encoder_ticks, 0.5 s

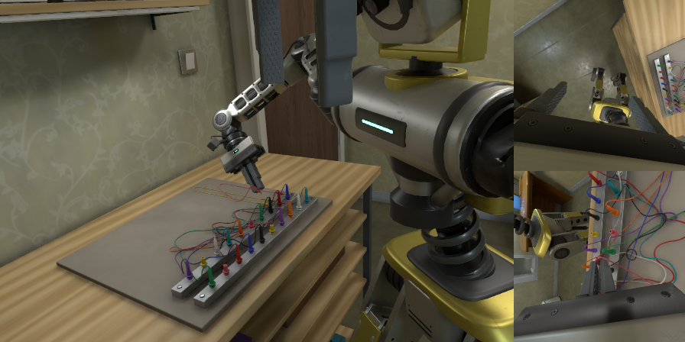R joints 54 111 -89 97 139 -84 -81, 172 -450 910, -14 70 -69, 71 -42 -57, 6. L joints 160 40 -113 101 145 -106 58, 295 173 1268, 0 0 -100, 0 -100 0, 110. Torso joints 407. Base. Camera 411 460 1312, -24 -90 -36, -95 29 -10
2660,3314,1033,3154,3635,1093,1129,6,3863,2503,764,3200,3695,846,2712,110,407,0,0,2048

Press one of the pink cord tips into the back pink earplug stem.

2786,3294,918,3237,3653,1234,715,0,3863,2502,764,3200,3695,846,2712,110,408,0,0,2048
